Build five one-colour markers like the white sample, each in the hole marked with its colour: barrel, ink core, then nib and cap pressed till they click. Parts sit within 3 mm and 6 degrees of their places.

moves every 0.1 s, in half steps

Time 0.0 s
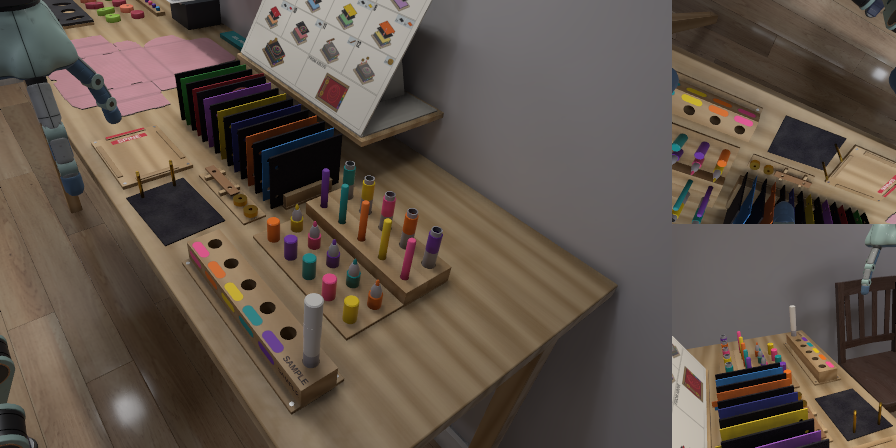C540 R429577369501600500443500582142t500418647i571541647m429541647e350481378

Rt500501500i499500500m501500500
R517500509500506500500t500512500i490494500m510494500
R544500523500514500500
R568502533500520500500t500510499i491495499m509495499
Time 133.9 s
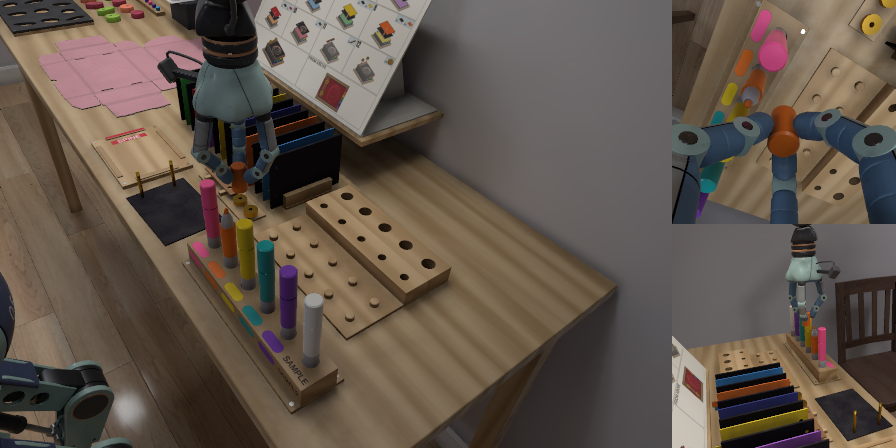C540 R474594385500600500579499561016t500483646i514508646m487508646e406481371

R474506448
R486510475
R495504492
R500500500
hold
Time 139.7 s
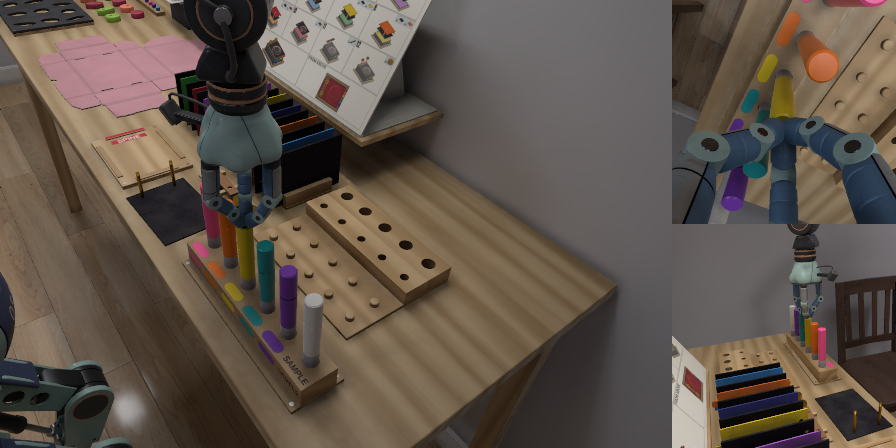C540 R480599370500600500579500561000t500493647i506503647m494503647e411483367

R537486451
R537498453
R528508466
R513526485
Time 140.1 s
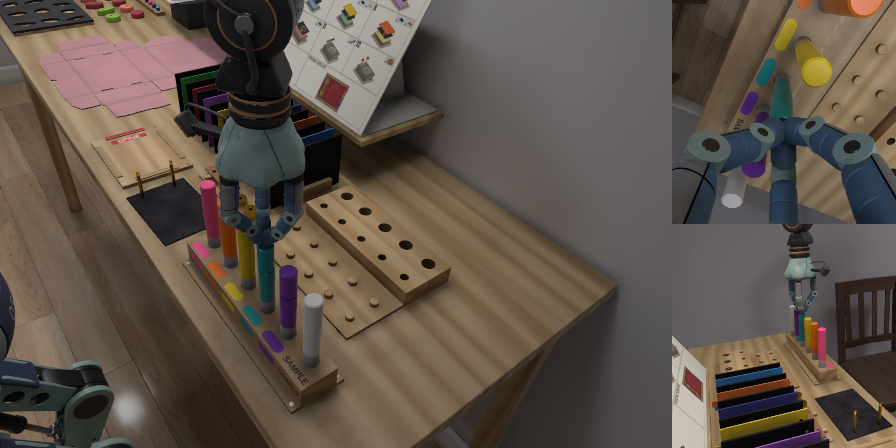C540 R487598361500600500579500561000t500493647i506503647m494503647e417485365

R502538498
R498532500t500510495i488493492m513493492
R498530500t500512493i484491490m516492490
R498512502
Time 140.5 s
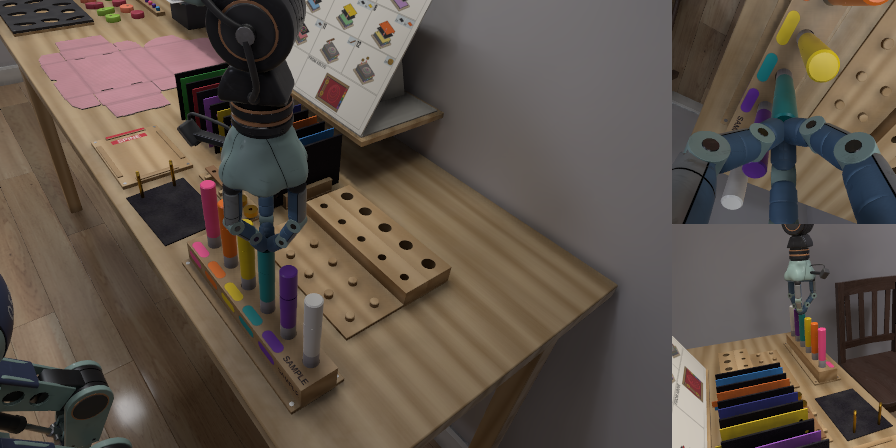C540 R488599360501600500579499561000t500493647i506503647m494503647e418486364

R502492498t500512494
R520486473
R537486449
R537496451
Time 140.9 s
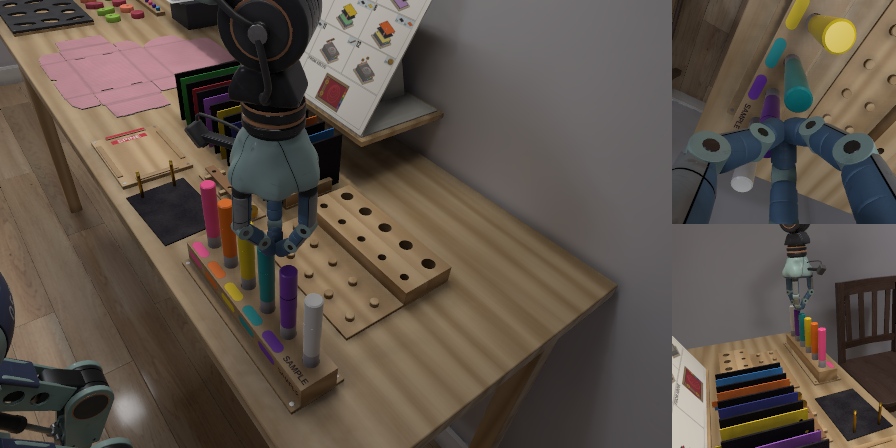C540 R492597355500600500579500561000t500493647i506503647m494503647e420487363

R528508468m516491490
R513526485
R502538498
R498534502
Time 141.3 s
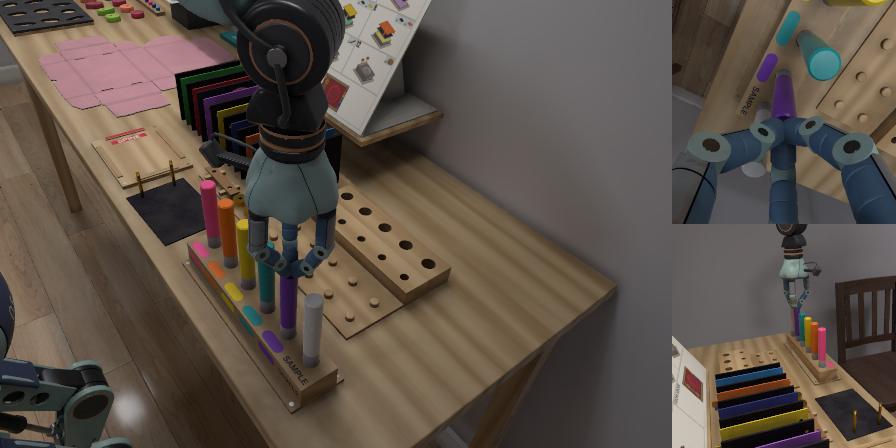C540 R495599350501600500579499561000t500493647i505503647m494503647e424489361

R498530502
R498512500
R498494500
R498490502
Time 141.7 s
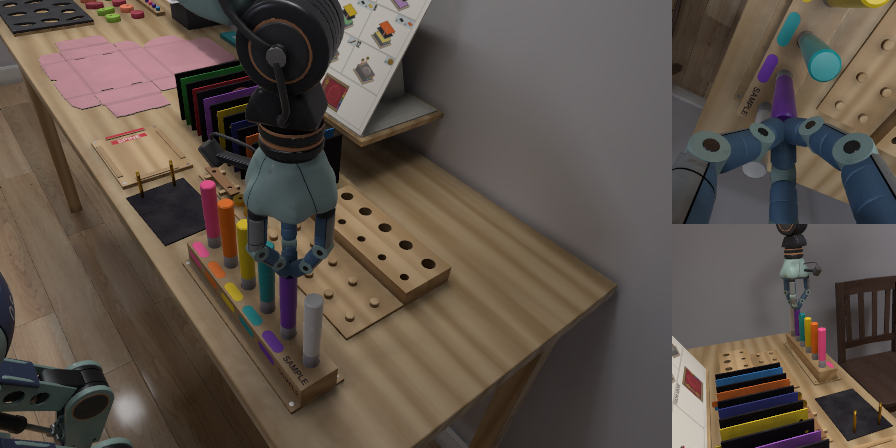C540 R495599350500600500579500561000t500493647i506503647m494503647e423489361

R500490502
hold
R500500500
R500496500i485491490m515491490
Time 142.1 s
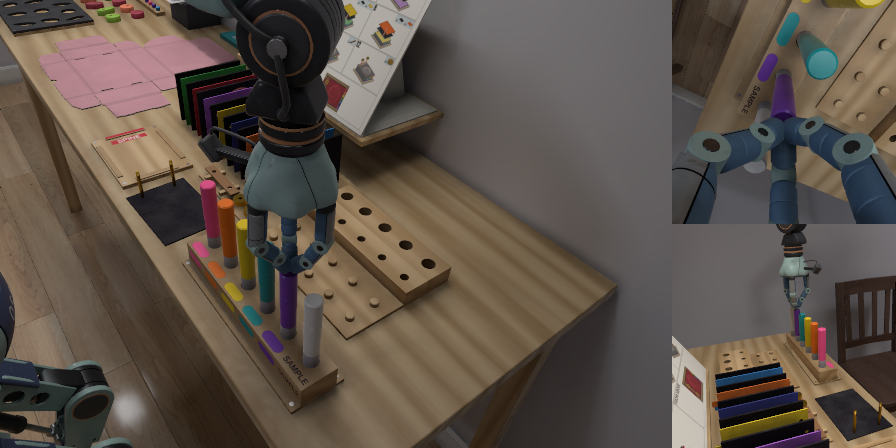C540 R495598351500600500579500561000t500493647i506503647m494503647e423488361

R500466500t500505496i492496494m508496494
R498432498t500491499i506504498m494504498
R492410495t500482499i516509499m485509499
R483402489t500483500i516509500m484509500
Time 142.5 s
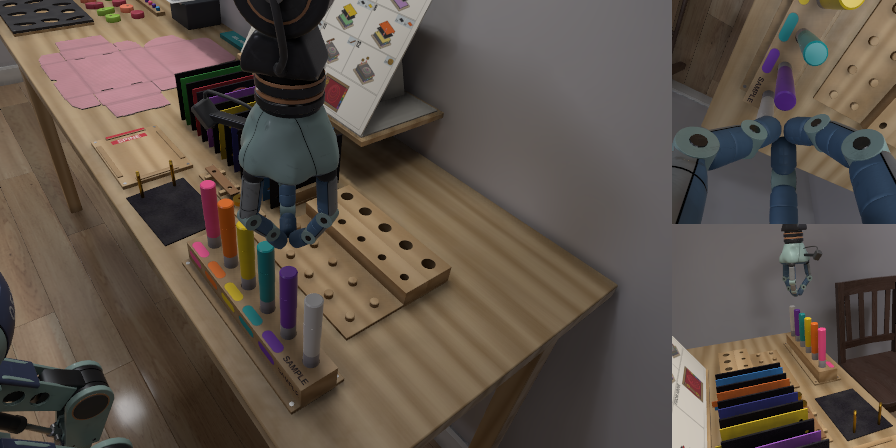C540 R495585350500600500579500561010t500485646i510506645m490506645e417485361

R470424478t500489501i512507501m488507501
R464456470
R474480478
R489494493
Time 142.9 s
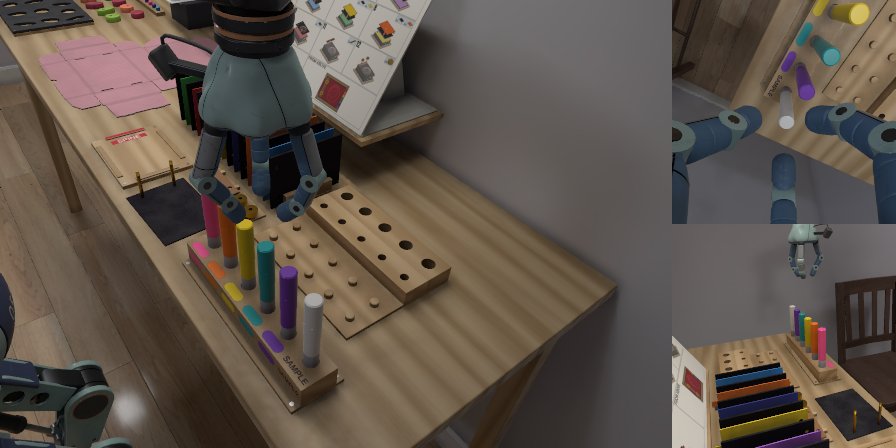C540 R488573345501600500579500561035t500474647i522512646m478512646e409481361

hold
hold
hold
hold
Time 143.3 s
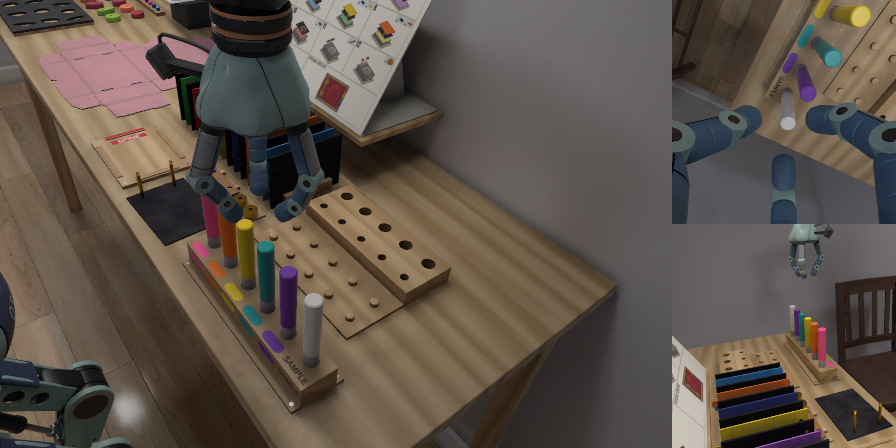C540 R488574345500600500579500561035t500474647i522513646m478513646e408481361

hold
hold
hold
hold
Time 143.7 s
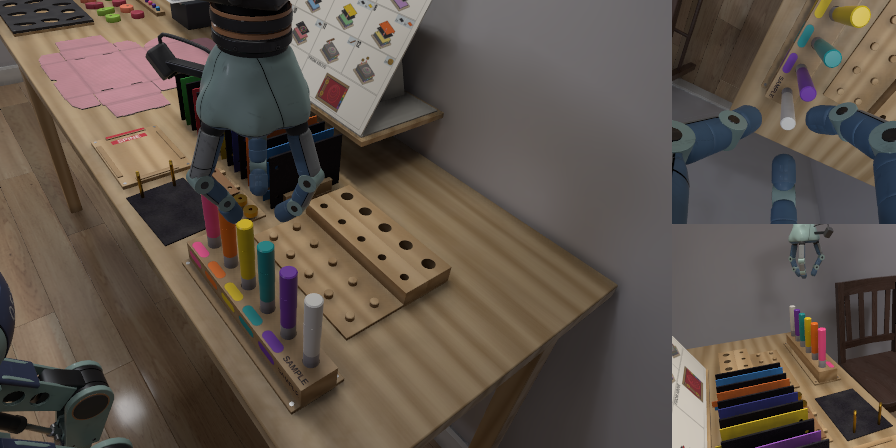C540 R488574345500600500579500561035t500474647i522513646m478513646e409481361

hold
hold
hold
hold
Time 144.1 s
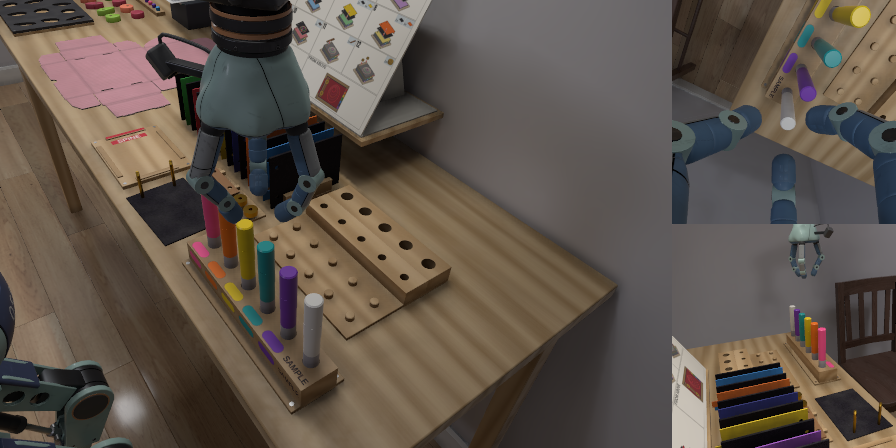C540 R488574345500600500579500561035t500474647i522513646m478513646e409481361

done
